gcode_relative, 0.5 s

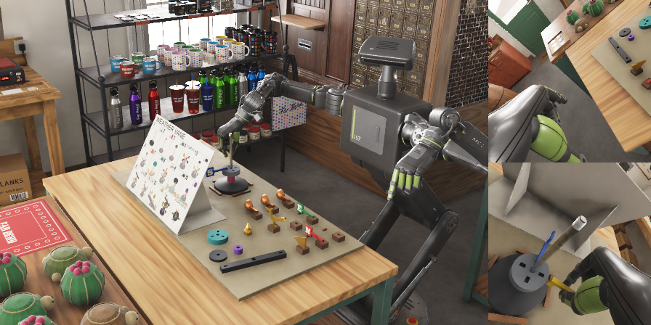R 465 -357 125, 2 -2 -100, 97 -24 3, 0, tips 17 38 124, 17 56 126, 6 45 62, -10 43 56, -22 42 51. L 371 414 274, 0 0 -100, -100 0 0, 72, tips 15 12 123, 15 -106 124, 6 -43 74, -10 -40 66, -22 -39 60. Base. Camera 1507 1309 1008, -50 -75 -42, -83 56 0

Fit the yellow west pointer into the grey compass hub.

T1 G91 G1 X16.0 Y11.6 Z0.4
T2 G91 G1 X0.9 Y0.4 Z-0.4 A0.0 B0.0 C0.0 S71.6
